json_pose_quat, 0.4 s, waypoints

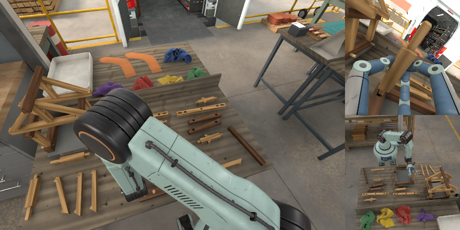R 455 288 939, 100 7 -3, 7 -100 -1, 18, tips 0 -25 146, 7 11 141, -7 11 141. Base. Head -17 53. Camera 43 188 1526, 58 -18 -80, -30 -96 0
{"arm": {"position": [0.455, 0.288, 0.939], "rotation": [0.028, -0.718, -0.024, -0.695], "gripper": 0.018, "thumb": [0.000, -0.025, 0.146], "index": [0.007, 0.011, 0.141], "middle": [-0.007, 0.011, 0.141]}, "base": [0.000, 0.000, 0.000], "head": [-0.300, 0.920]}

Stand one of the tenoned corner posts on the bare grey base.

{"arm": {"position": [0.455, 0.288, 0.928], "gripper": 0.004, "thumb": [0.000, -0.006, 0.137], "index": [-0.001, -0.001, 0.135], "middle": [0.001, -0.001, 0.134]}, "head": [-0.299, 0.920]}
